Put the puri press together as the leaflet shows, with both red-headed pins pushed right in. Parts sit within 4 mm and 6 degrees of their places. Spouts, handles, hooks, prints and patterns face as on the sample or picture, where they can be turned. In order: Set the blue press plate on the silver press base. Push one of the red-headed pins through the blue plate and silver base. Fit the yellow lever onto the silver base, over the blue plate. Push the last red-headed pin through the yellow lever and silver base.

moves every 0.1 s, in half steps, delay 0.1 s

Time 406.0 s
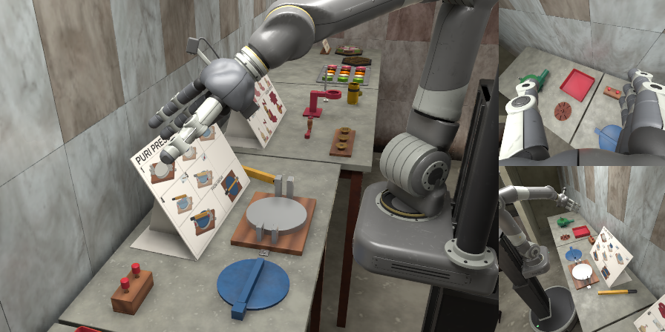C527 R466578431426561472481520596152t500408676i530590678m500590678r470590678e608520486

hold
Ri500503499r500503499
Ri500513494r500513494
Ri500520490r500520490
Ri500528483r500528483
Ri500522485r500522485
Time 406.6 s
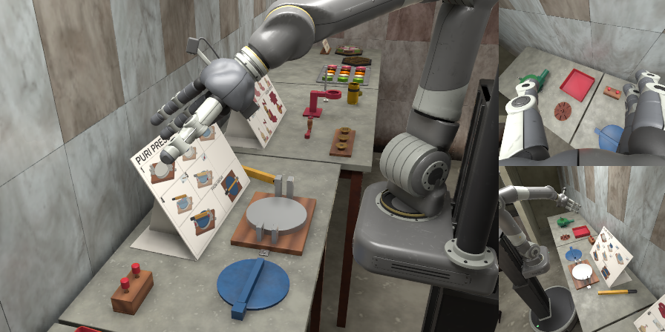C527 R466578431426561472481520596152t500408676i530610669m500590678r470610669e608520486

Ri500512491r500512491
Ri500506494r500506494
hold
Rt500501500m500499500
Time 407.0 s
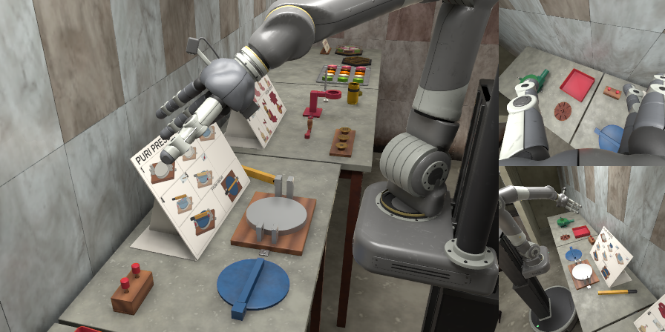C527 R466578431426561472481520596152t500407676i530621661m500590678r470621661e608520486

Rt500509500m500491500
R501502502t500512500m500488500
R501504502t500511500m500489500
Rt500509499m500490499
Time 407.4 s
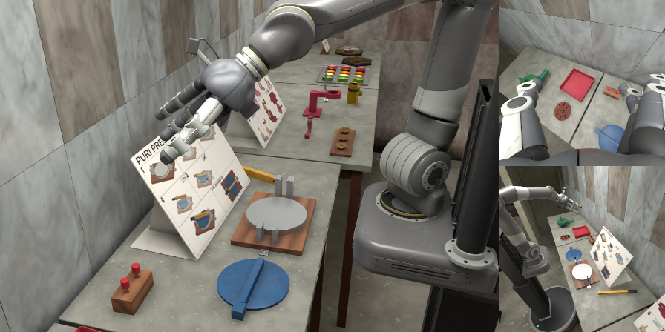C527 R466579431426561472481520596137t500418676i530619662m500578679r470619662e608520486

Rt500507499m500489499
Rt500507499m500489499
Rt500507500m500488500
Rt500507500m500487500
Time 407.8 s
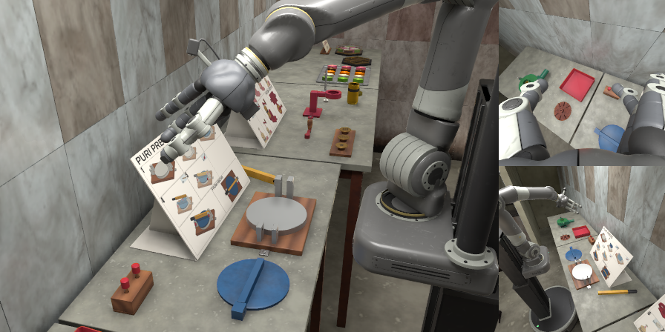C527 R466579431426561472481520596115t500427676i530619662m500565678r470619662e608520486

Rt500508500m500487500
Rt500509500m500488500
Rt500509500m500488500 B498500500
Rt500509500m500488500 B489500500
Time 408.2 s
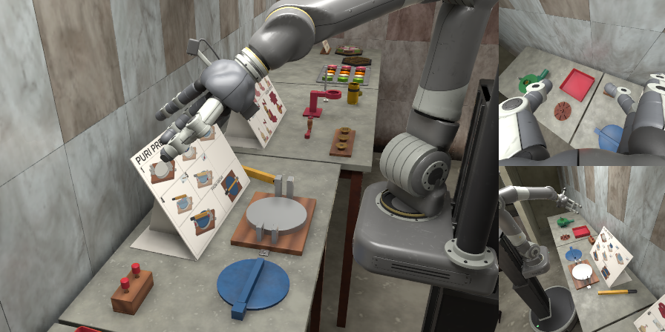C527 R466579431426561472481520596091t500435676i530619662m500550678r470619662e608520486

Rt500509500m500488500 B474500500
Rt500510500m500488500 B460500500
Rt500510500m500488500 B450500500
Rt500510500m500488500 B445500500
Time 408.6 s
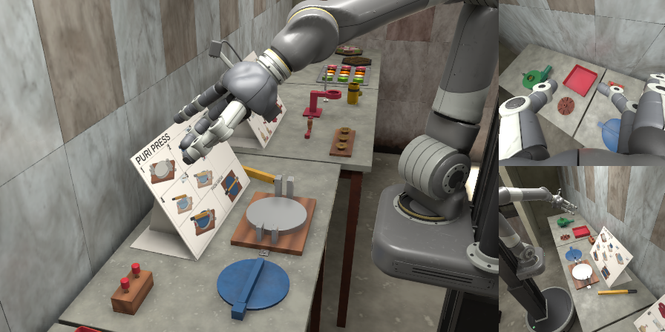C527 R481578426426561472481521596067t500445676i530619662m500536678r470619662e623520481

Rt500511500m500495500 B443500500
Rt500512500m500495500 B446500500
Rt500512500 B454500500
Rt500512500 B465500500
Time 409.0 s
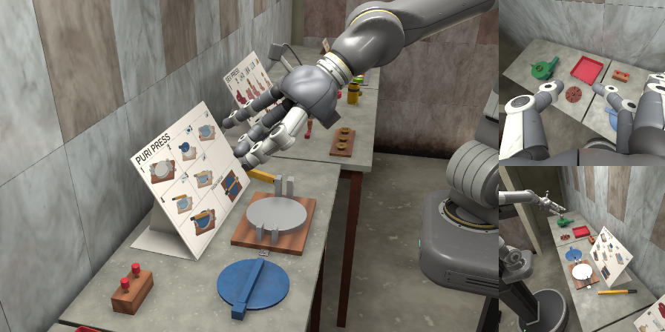C527 R504578418426561472481520596047t500458676i530619662m500528678r470619662e645520473

Rt500512500 B478500500
Rt500506499i500505496m500490498r500505496
Rt500504499i500506495m500499500r500506495
Rt500507498i500504496m500492498r500504496
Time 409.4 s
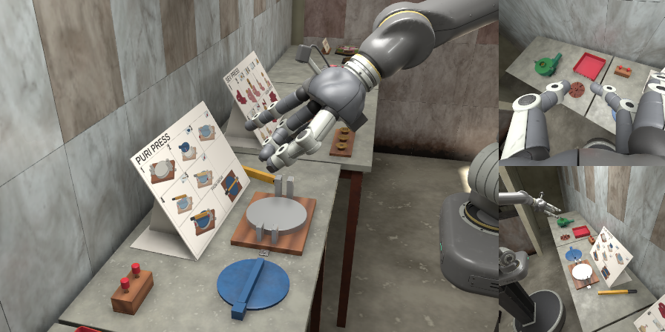C527 R509579416426561472481520596032t500467676i530621660m500523677r470621660e651520471

Rt500503500i500503497m500505501r500503497
Rm500504501
Rt500500501
hold
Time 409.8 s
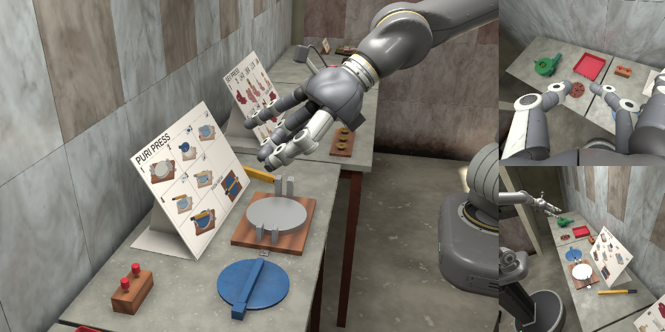C527 R509579416426561472481520596032t500470675i530624657m500526678r470624657e651520471

hold
R499510506503498498500
R495526511509498492500
R490544517514496485500
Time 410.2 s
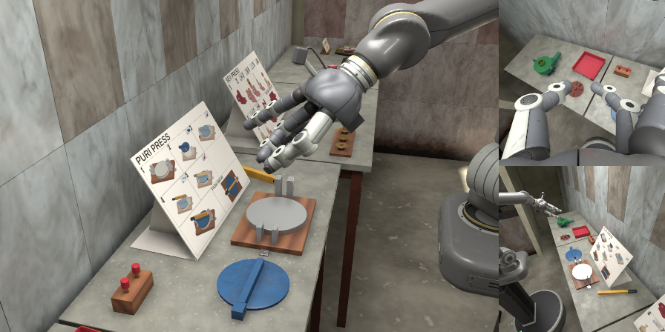C527 R508581418428564473481518596033t500470676i530624657m500527678r470624657e649520471

R485558520522492482500
R477574526527488479500
R468586532527484476500
R465594537527480476500
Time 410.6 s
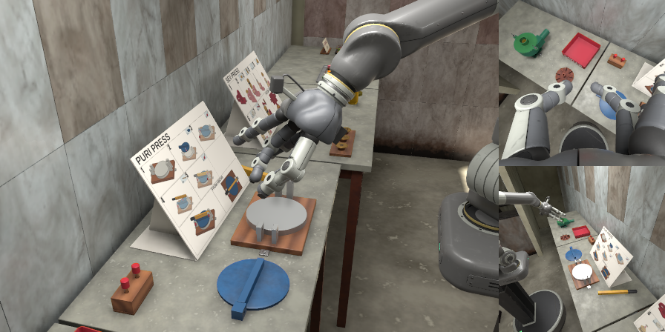C527 R504597423441579481473503596033t500470676i530624657m500527678r470624657e635519466

R465596541527478479500
R471596542522476482500
R476594546519474485500
R483592549517472486500
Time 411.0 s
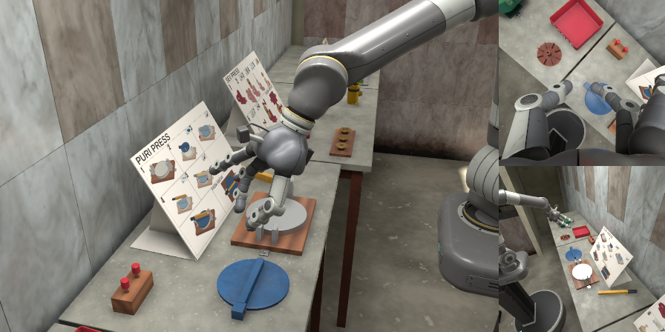C527 R497619433457589486455492589033t500470676i530624657m500527678r470624657e617520459

R490590548514470488500
R495586549510470493500
R498582550507470495500
R501578548504468495500
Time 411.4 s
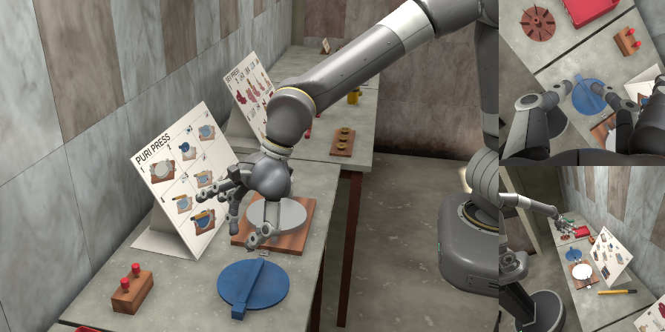C527 R496639444467593485435489575033t500470676i530624657m500527678r470624657e603524458

R503576547501468494500
R505574545498468497500
R508570543497468499500
R508564540496468501500
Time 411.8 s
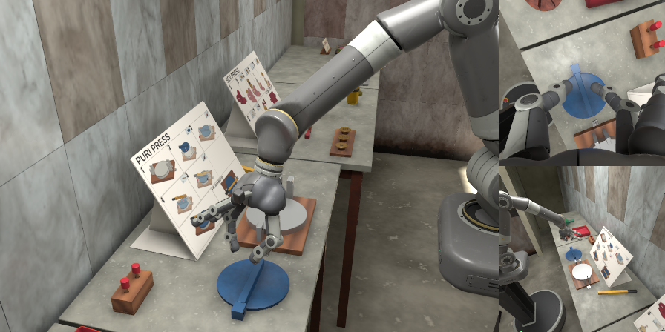C527 R497656453474594477418491557033t500470676i530624657m500527678r470624657e591529464

R508558536494470499500
R507552531494474499500
R507546527493476500500
R506538520496480501500
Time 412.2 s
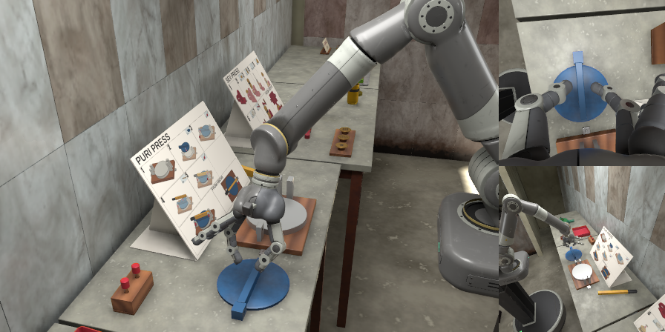C527 R499668460481593468408494538033t500470676i530624657m500527678r470624657e582534473

R503530515496486501500e476518519
R501520509497490499500
R501514504498494501500
hold
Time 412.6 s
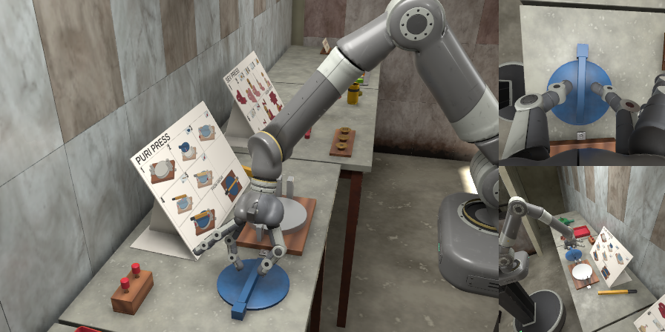C527 R499673462483592464405494530033t500470676i530624657m500527678r470624657e578538477

R503500501500498500500
hold
hold
hold
R500502500
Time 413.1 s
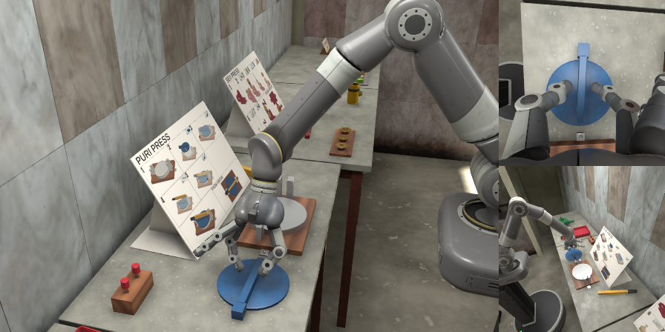C527 R499673462483592464405495530033t500470676i530624657m500527678r470624657e578538477

Re494498502
Re491492504
Re489490505
Re485488506
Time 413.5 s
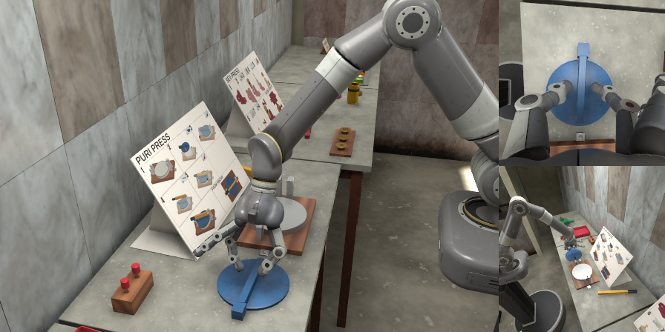C527 R499673462484592464405495530033t500470676i530624657m500527678r470624657e576536478

Re483486507
Re482484510
R500502500e481484511
Re478482510
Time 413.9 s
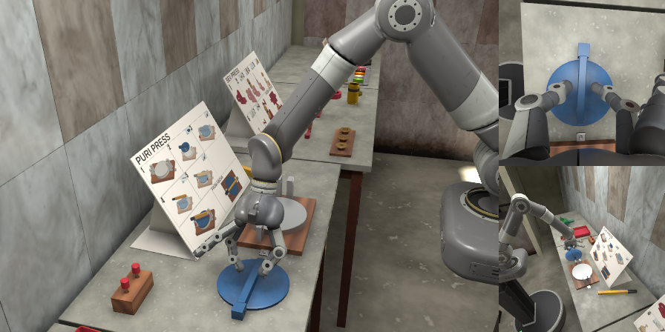C527 R499673462484592464405495530033t500470676i530624657m500527678r470624657e572533480

Re476482512
Re477482513
Re477484513
Re480484514
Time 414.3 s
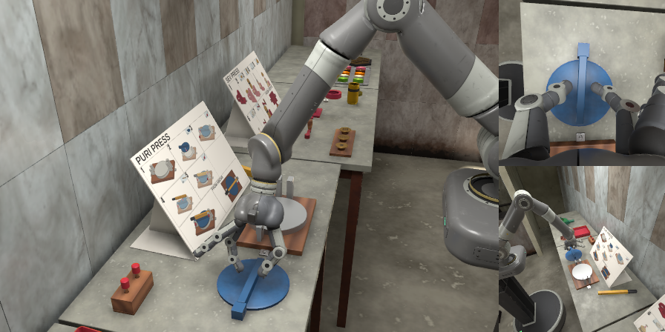C527 R499673462484592464405495529033t500470676i530624657m500527678r470624657e567529482

Re480484514
Re480486514
Re480486514
Re482486513
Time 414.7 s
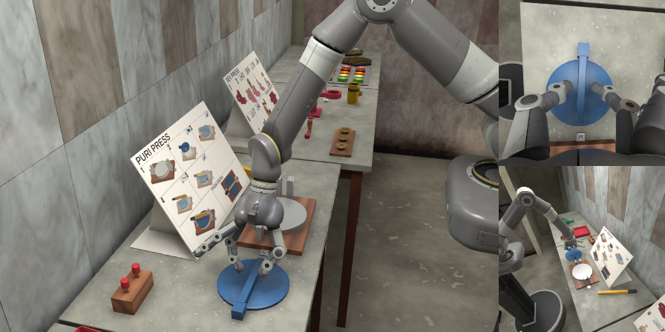C527 R499673462484592464405495530033t500470676i530624657m500527678r470624657e562526485

Re485488513
R501498502e488490511
Re491492508
Re493494507
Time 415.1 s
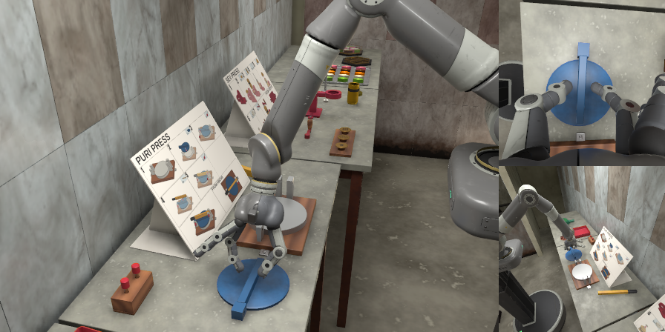C527 R499673463484592464405495530033t500470676i530624657m500527678r470624657e559524487

hold
Re497496502
hold
hold
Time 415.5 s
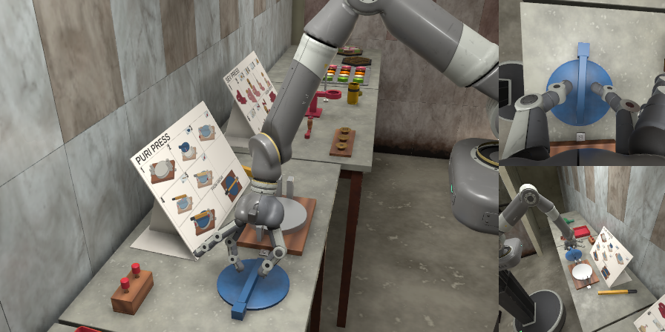C527 R499673462483592464405494530033t500470676i530624657m500527678r470624657e558523488

hold
hold
R497518495
R494536492
R494544492500502500500
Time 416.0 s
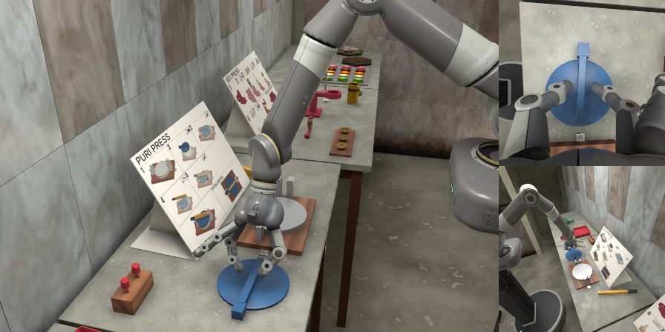C527 R499676462484592464405495530033t500470676i530624657m500527678r470624657e556527489

R494540495500502500500t500504500m500496500
R497528495t500512500m500488500
R498516497t500512500
R499508498t500504499m500495498
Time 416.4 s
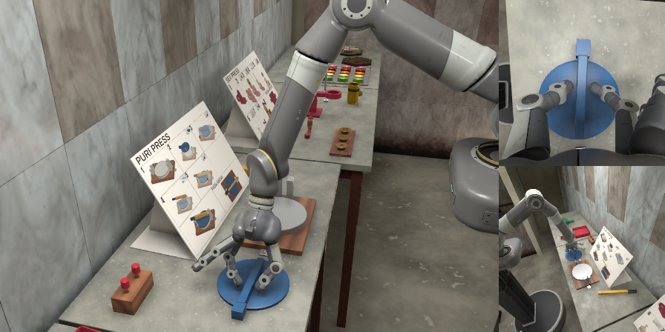C527 R498684460484592464405495530021t500476676i530624657m500520678r470624657e553532490

Rt500512495i500495504m500482492r500495504
Rt500521490i500493506m500467482r500493506
Rt500526487i500492506m500459477r500492506
Rt500526488i500492506r500492506
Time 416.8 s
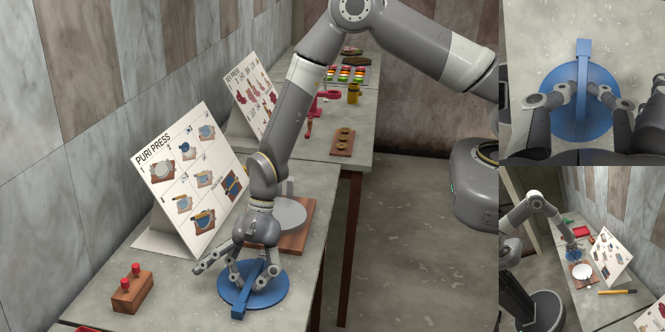C527 R498684460484592464405495530013t500481675i530619661m500517677r470619661e553533490

Rt500523489i500492506m500464480r500492506
Rt500518493i500492505m500471486r500492505
Rt500512495i500492505m500479491r500492505
Rt500510497i500492505m500482493r500492505
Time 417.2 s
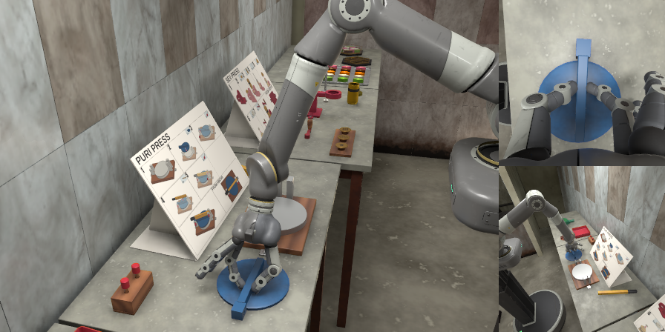C527 R498684460484592464405495530012t500481674i530610668m500517677r470610668e553533490

Ri500492505r500492505
R500496500i500492505r500492505
R500482500t500511496i500491504r500491504
R499462503t500513495i500494503m500480491r500494503
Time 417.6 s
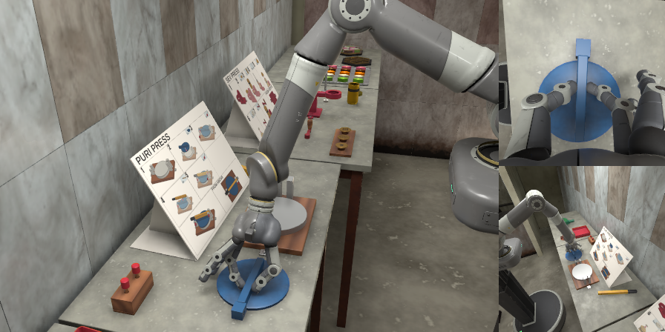C527 R498684460484592464405495530013t500480675i530600674m500517677r470600674e554532490

R500436514500496500500t500516493i500496502m500476488r500496502
R504414534500490500500t500519492m500472486
R508410565500488500500t500522490m500468483
R515418592500486500500t500524488m500465480
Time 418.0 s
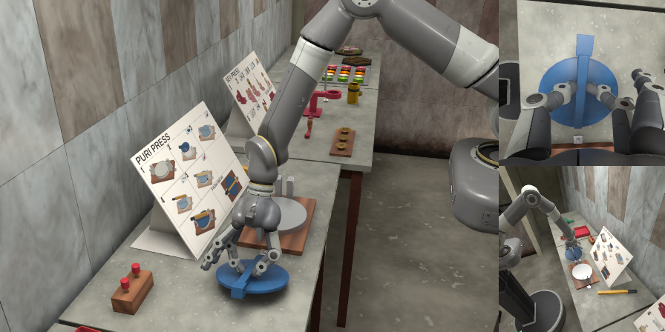C527 R498670465485592463404495526013t500480675i530595676m500516677r470595676e561520489

R523434611499488498500t500526487m500461477
R529452619499490498500t500522490m500469482
R534480623t500517492m500476487
R533494618t500495504i500530481m500509506r500530481
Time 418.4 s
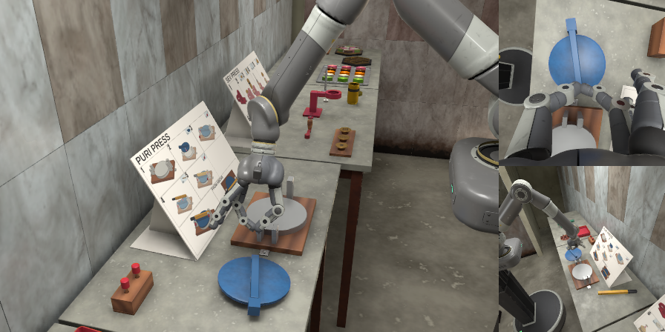C527 R503657489488592462402494518000t500489672i530595676m500505673r470595676e569515498

R522498575t500500501i500527483m500499501r500527483
Rt500494503i500523484m500508504r500523484
Rt500497502i500509492r500509492
hold
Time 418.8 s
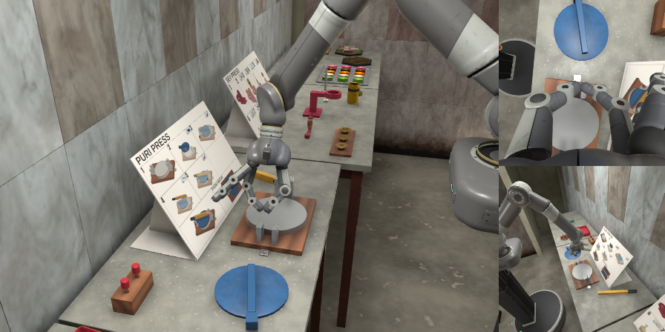C527 R507657502488592462402495518001t500485675i530622660m500510676r470622660e571516503

Rm500503501
Rt500498500i500501499m500503501r500501499
R498506487500498500500t500490500m500511501
R495516472498496501500t500488500m500513500
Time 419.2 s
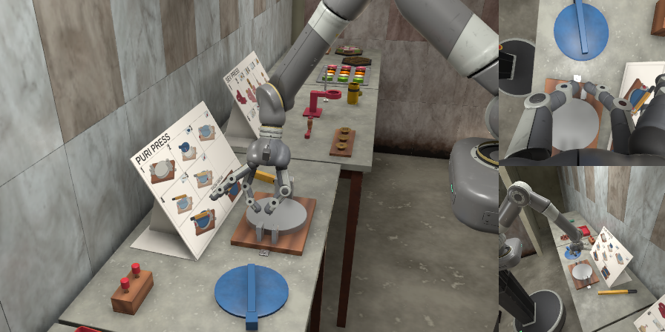C527 R507657502488592462402495518009t500482676i530624657m500515678r470624657e571516502

R492522450497492499500
R487522429497488499500
R481522406498488501500
R480522394498488501500
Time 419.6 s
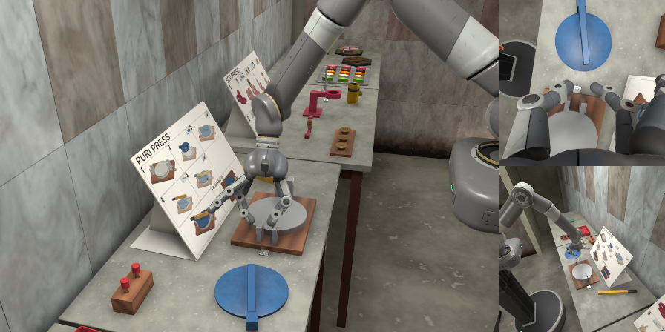C527 R505662489491591459401495511031t500472676i530624657m500527678r470624657e566519499

R482524403500488500500
R482528418503490501500
R484530435503492501500
R487528453501494502500
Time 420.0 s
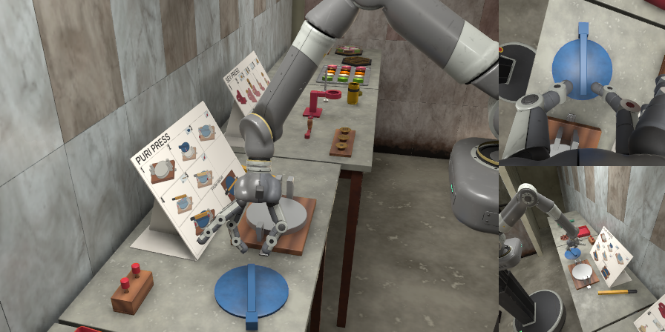C527 R501668469495591459400495502032t500471676i530624657m500527678r470624657e559524491

R492524471501496502500
R497518485
R498510494
hold
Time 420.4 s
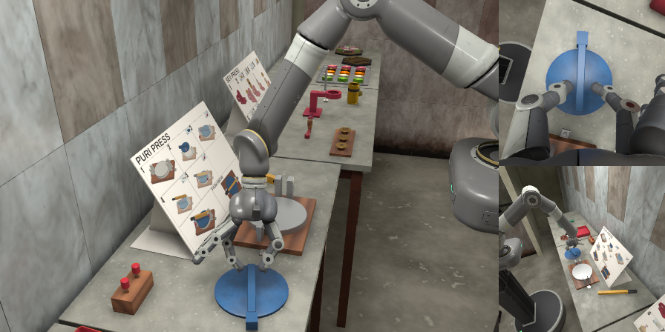C527 R499673463495592460400495500032t500471676i530624657m500527678r470624657e556527489

R500500500
hold
hold
R501514497
R500534493502498499500
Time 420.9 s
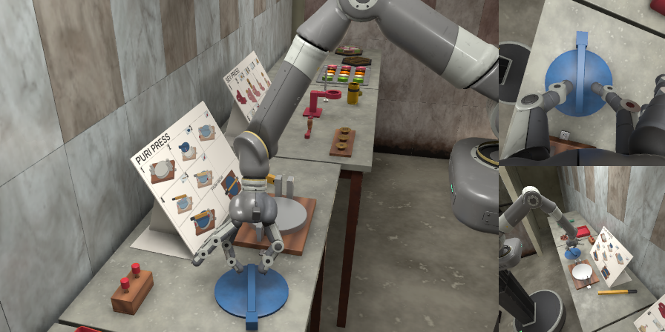C527 R499673463495591460400494500032t500471676i530624657m500527678r470624657e556528490

R500544490
R500544490t500502500m500499500
R500534493t500511500m500490500
R501522497t500512500m500488500
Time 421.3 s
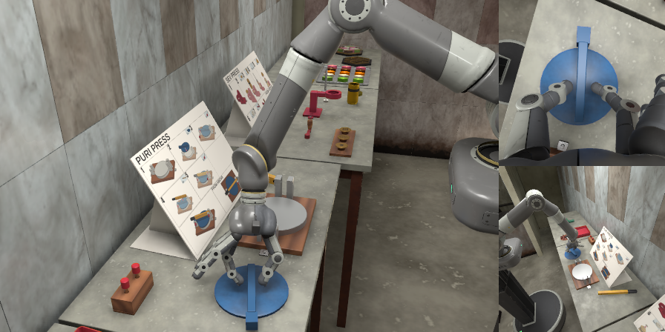C527 R499682461496592460400496499031t500472676i530624657m500527678r470624657e552534490

R500512500t500502500m500496500
R500504500t500509496i500498502m500488495r500498502
Rt500517492i500496504m500474487r500496504
Rt500526488i500493506m500462479r500493506
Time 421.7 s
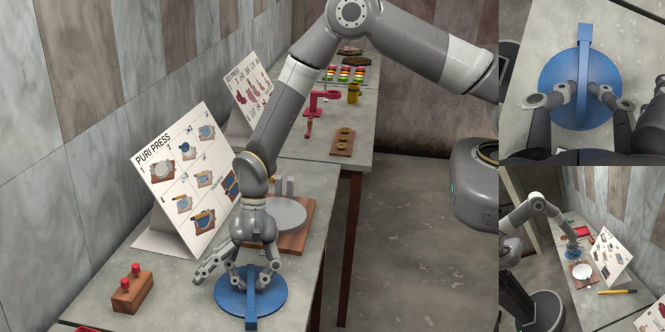C527 R499684460496592460400495499015t500480675i530624657m500518677r470624657e551536490

Rt500526488i500492506m500461478r500492506
Ri500492506m500461478r500492506
Ri500492506r500492506
Ri500492505r500492505
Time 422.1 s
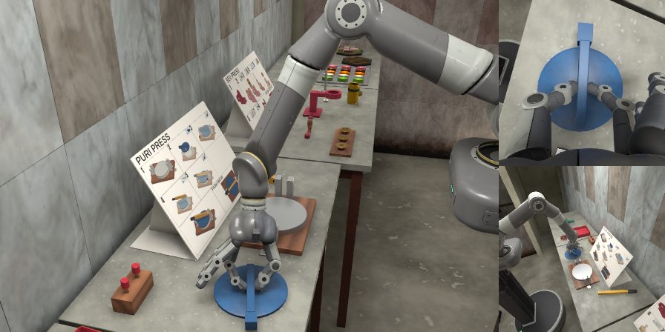C527 R499685460496592461400495499012t500482674i530615664m500518677r470615664e551536490

Ri500492505r500492505
Ri500492505r500492505
R500500500i500492505r500492505
R500488500i500492505r500492505
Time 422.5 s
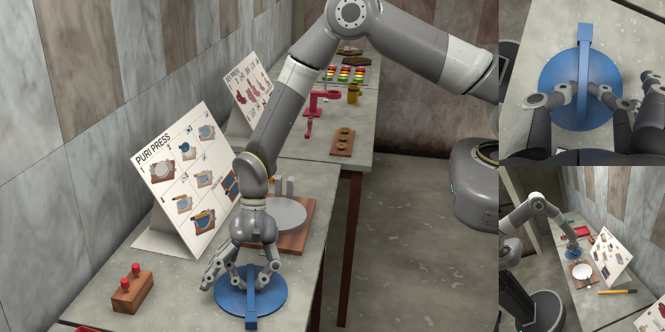C527 R499685460496592461400495499012t500482674i530605671m500518677r470605671e551536490

R500474500t500522490i500491504m500465481r500491504
R500450507t500519492i500493504m500469485r500493504
R503424522t500522490i500495502m500465482r500495502
R508418550t500525488m500461478e537444504
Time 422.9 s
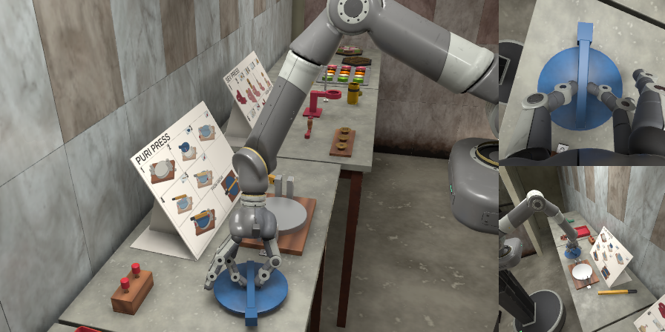C527 R499678461496592461400495499012t500482675i530596676m500518677r470596676e555528489

R514426576e539452517
R519440594500502500500e539466532
R522454606500504500500e537476540
R526466611500508500500e531488544
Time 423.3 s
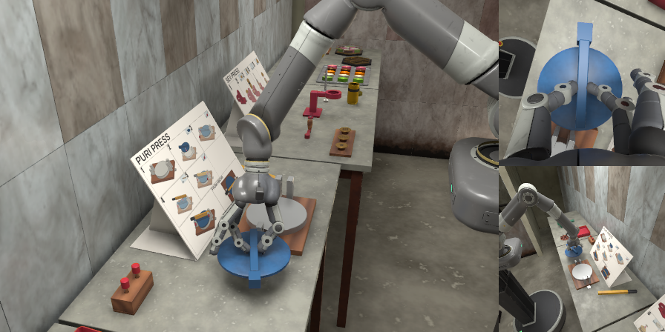C527 R502664479495592461400495500012t500482675i530594676m500517677r470594676e564520495

R528476614500510500500e527494547
R530486613499512498500
R531492612499512498500
R531498605500514500500
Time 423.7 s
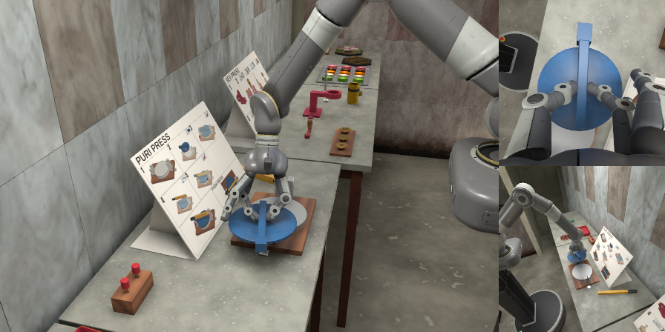C527 R508660504492592461400495508012t500482675i530594676m500517677r470594676e570520506

R530502596502514499500
R527504581502514499500
R522508567501514502500
R519510555501512502500
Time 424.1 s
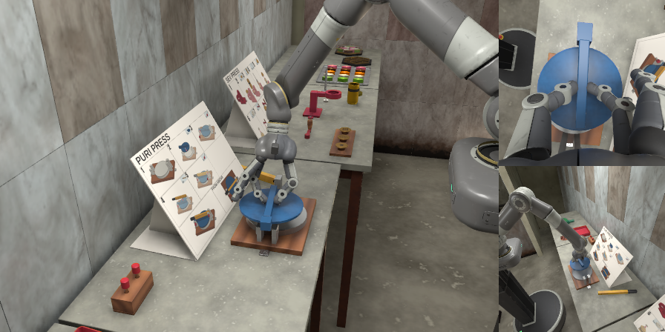C527 R515662524489592462402496519012t500482675i530594676m500517677r470594676e574522515

R515508543500510500500
R509506528500506500500
R507506514500504500500
R502502506
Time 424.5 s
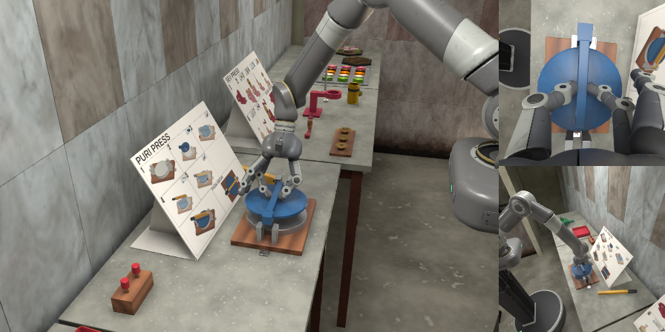C527 R517665532486592463403495525012t500482675i530594676m500517677r470594676e575525519

hold
hold
hold
R503494501
